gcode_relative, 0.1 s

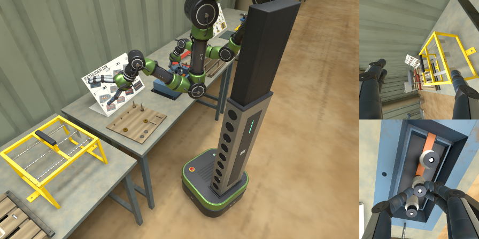R 589 -18 971, -4 -4 -100, -72 -69 6, 20, tips 0 -19 145, 12 18 146, -12 18 146. L 260 665 1246, 36 87 -34, -13 -32 -94, 126, tips 0 75 145, 12 -74 147, -12 -74 147. Base. Camera -625 867 1846, 58 -44 -68, -60 -80 1

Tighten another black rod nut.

T1 G91 G1 X0.0 Y0.2 Z-0.3 A-0.1 B0.0 C11.8 S22.9
